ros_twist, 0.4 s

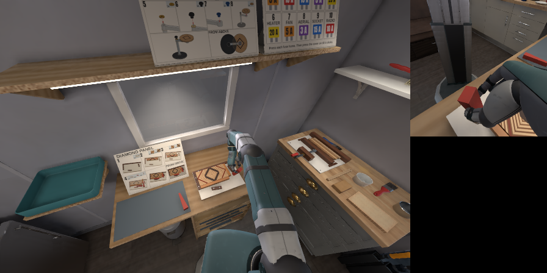R 551 82 139, -17 -55 -82, -87 47 -14, 12, tips 16 28 124, 15 66 125, 7 45 63. Base. Camera 20 191 942, 69 15 -70, 21 -98 0

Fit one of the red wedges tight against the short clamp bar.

twist: {linear: {x: 0.010, y: 0.000, z: -0.019}, angular: {x: -0.03, y: 0.02, z: -0.02}}
gripper: {position: 0.000}
thumb: {thumb_x: 0.000, thumb_y: 0.000, thumb_z: 0.000}
index: {index_x: 0.000, index_y: 0.000, index_z: 0.000}
middle: {middle_x: 0.000, middle_y: 0.000, middle_z: 0.000}
cmd_vel: {linear: {x: 0.000, y: 0.000}, angular: {z: 0.000}}
